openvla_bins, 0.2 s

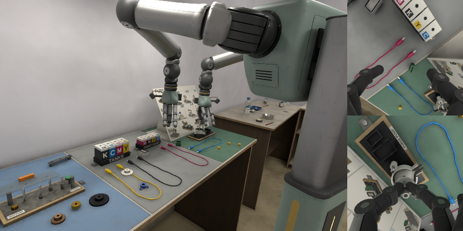R 162 30 1191, -6 97 22, 33 22 -92, 0, tips 0 -10 145, 23 90 138, 0 8 147, -23 90 138. L -25 23 998, -8 96 27, -9 -27 96, 68, tips 0 44 145, 23 -102 129, 0 -42 147, -23 -100 131. Base. Camera 427, 7 -96 -26

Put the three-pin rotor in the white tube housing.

128 129 128 125 128 128 0 128 128 128 128 128 128 128 128 128 128 128 128 128 128 128 128 128 128 139 128 128 128 128 128 128 128 128 128 128 128 128 128 128 128
